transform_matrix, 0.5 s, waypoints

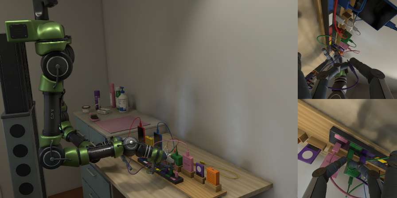R 548 -182 71, 64 23 -73, -67 64 -37, 48, tips 0 -10 145, 12 101 131, -12 11 146. L 418 -30 130, 88 -44 -16, 35 39 85, 50, tips 0 14 145, 12 -103 128, -12 -3 143. Base. Camera 147 -1555 748, 22 95 -23, 97 -23 -5
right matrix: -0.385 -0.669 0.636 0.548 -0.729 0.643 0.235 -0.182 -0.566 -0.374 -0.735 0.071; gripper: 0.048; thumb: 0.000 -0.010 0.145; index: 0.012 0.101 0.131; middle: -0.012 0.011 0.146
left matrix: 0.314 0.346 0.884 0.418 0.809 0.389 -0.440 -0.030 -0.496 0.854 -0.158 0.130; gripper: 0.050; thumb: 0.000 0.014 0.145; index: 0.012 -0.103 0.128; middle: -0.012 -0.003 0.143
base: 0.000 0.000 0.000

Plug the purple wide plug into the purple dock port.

right matrix: -0.390 -0.672 0.630 0.529 -0.733 0.641 0.230 -0.199 -0.558 -0.372 -0.742 0.077; gripper: 0.049; index: 0.012 0.104 0.128; middle: -0.012 0.009 0.146
left matrix: 0.314 0.347 0.884 0.418 0.810 0.388 -0.440 -0.030 -0.496 0.854 -0.159 0.129; gripper: 0.036; thumb: 0.000 0.010 0.145; middle: -0.012 0.003 0.140
